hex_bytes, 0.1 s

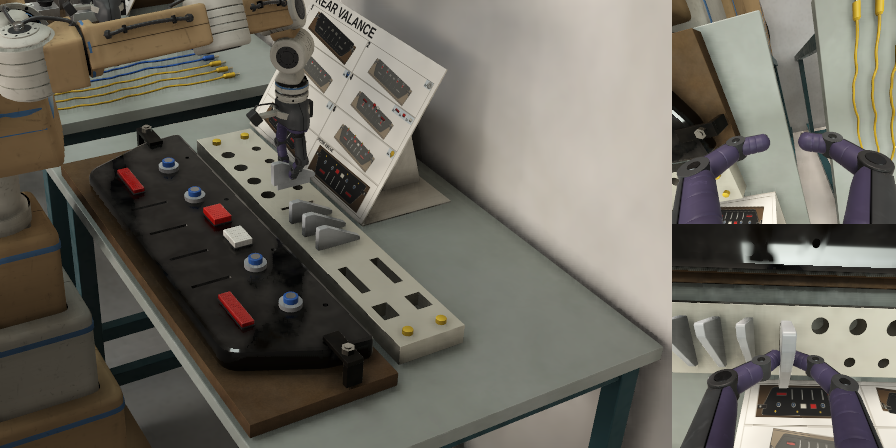R -49 942 1716, 0 100 0, -49 0 87, 5, tips 0 -9 145, 0 12 146. L -436 890 2063, 0 100 0, -34 0 94, 26, tips 0 22 130, 0 -21 130. Base. Camera 1031, 2 52 85, 100 -4 0

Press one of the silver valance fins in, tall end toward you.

9098477CF7EB802803FFF8008008008008008008007FB7FE800800800CB2800800800800800800800800800
